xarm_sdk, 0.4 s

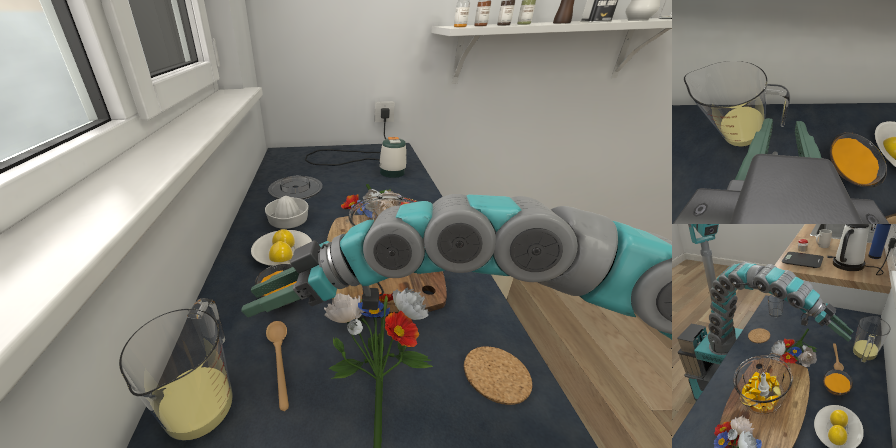R 743 -235 900, 85 -12 -51, -14 -99 0, 30. Camera 616 138 1258, 1 -85 -53, -100 1 -3
arm.set_servo_cartesian([742.8, -235.1, 900.1, 179.9, -59.4, -7.8])
arm.set_gripper_position(317)

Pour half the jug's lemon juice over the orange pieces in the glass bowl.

arm.set_servo_cartesian([749.3, -235.7, 895.9, 179.9, -59.9, -8.0])
